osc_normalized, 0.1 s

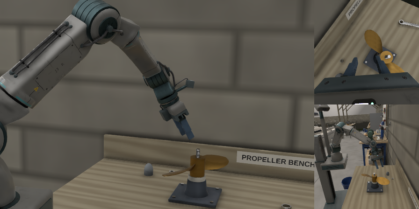R 555 -436 1016, 22 -44 -87, -89 -46 1, 51. Camera -788 -529 1337, 98 14 -17, 15 -99 3

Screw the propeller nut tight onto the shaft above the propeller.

[0.123, 0.051, -0.043, 0.056, 0.022, 0.000, 0.12]
